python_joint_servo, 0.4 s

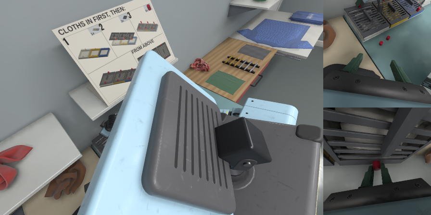R joints 100 -11 -87 24 59 -41 -151, 765 34 62, 65 19 -73, -29 96 -1, 20. L joints 93 77 -76 136 77 -48 9, 426 213 154, 40 -52 -75, -79 -61 1, 79. Torso joints 434. Base. Camera 130 161 821, 44 -48 -76, -80 -59 -9
right.servo_j([1.742, -0.197, -1.519, 0.415, 1.033, -0.709, -2.634])
right.gripper.move(0.020)
left.servo_j([1.626, 1.338, -1.327, 2.369, 1.350, -0.840, 0.149])
left.gripper.move(0.079)
torso.move(0.434)
base.move(0.000, 0.000, 0.000)

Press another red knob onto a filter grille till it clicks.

right.servo_j([1.742, -0.182, -1.524, 0.444, 1.021, -0.704, -2.608])
right.gripper.move(0.038)
left.servo_j([1.625, 1.337, -1.328, 2.368, 1.349, -0.840, 0.150])
